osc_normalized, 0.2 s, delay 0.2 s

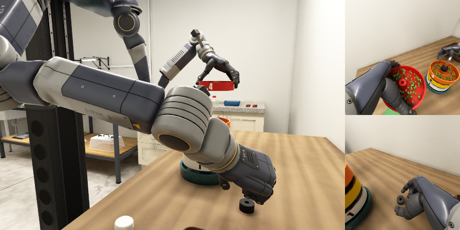R 581 -149 59, -18 56 -81, 95 31 0, 27, tips 15 18 124, 15 75 126, 6 44 74, -10 40 66, -22 39 59. L 453 224 255, -4 -46 -89, -100 9 0, 96, tips 16 24 117, 21 -117 118, 4 -116 120, -12 -113 118, -29 -108 100. Base. Camera 605 -563 268, -38 91 -16, 92 38 -1

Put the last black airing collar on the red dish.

[0.001, -0.002, -0.001, 0.000, 0.000, 0.000, 0.44, 0.000, 0.000, 0.000, 0.000, 0.000, 0.000, 0.000, 0.000, 0.000, 0.000, 0.000, 0.000, 0.000, 0.000, 0.000, 0.021, -0.275, 0.076, -0.007, -0.002, 0.024, -1.00, 0.000, 0.000, 0.000, 0.000, 0.000, 0.000, 0.000, 0.000, 0.000, 0.000, 0.000, 0.000, 0.000, 0.000, 0.000, 0.000, 0.000, 0.000]
